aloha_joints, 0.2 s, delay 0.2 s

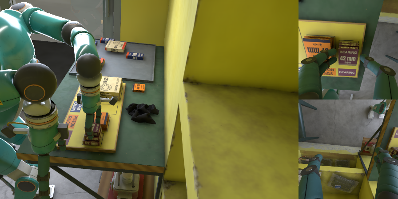R joints 130 127 -90 110 105 -102 -79, 340 -523 164, 0 -1 -100, 0 100 -1, 126, tips 0 -75 146, 12 74 147, -12 74 147. L joints 129 -9 -69 44 -90 94 -16, 411 -269 68, 1 0 -100, -11 -99 0, 57, tips 0 38 145, 12 -37 146, -12 -37 146. Torso joints 377. Base. Camera 480 -931 654, 14 81 -57, 99 -11 9
[2.260, -0.162, -1.205, 0.764, -1.573, 1.637, -0.281, 0.45, 0.000, 0.038, 0.145, 0.012, -0.037, 0.146, -0.012, -0.037, 0.146, 2.278, 2.221, -1.573, 1.914, 1.836, -1.782, -1.381, 1.00, 0.000, -0.075, 0.146, 0.012, 0.074, 0.147, -0.012, 0.074, 0.147, 0.377, 0.000, 0.000, 0.000]

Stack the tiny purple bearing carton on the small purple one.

[2.276, -0.160, -1.195, 0.758, -1.565, 1.649, -0.284, 0.46, 0.000, 0.038, 0.145, 0.012, -0.037, 0.146, -0.012, -0.037, 0.146, 2.278, 2.221, -1.573, 1.914, 1.836, -1.782, -1.381, 1.00, 0.000, -0.075, 0.146, 0.012, 0.074, 0.147, -0.012, 0.074, 0.147, 0.377, 0.000, 0.000, 0.000]
